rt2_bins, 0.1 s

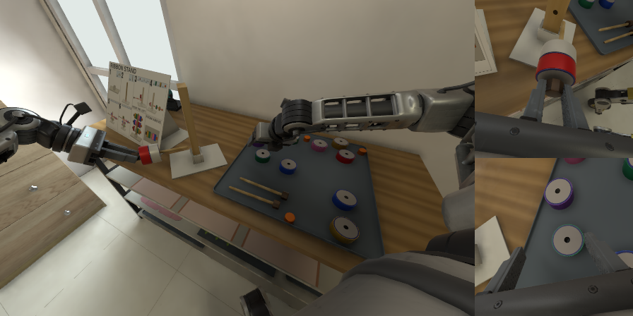R 487 -285 86, 61 -4 -79, -30 -94 -18, 84. L 563 117 109, 0 -76 -65, -99 -7 8, 22. Base. Head -23 42. Camera 117 -32 417, 69 -29 -67, -39 -92 0

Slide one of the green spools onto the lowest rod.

0 128 126 123 119 128 122 60 135 128 125 123 123 125 255 128 128 128 128 128
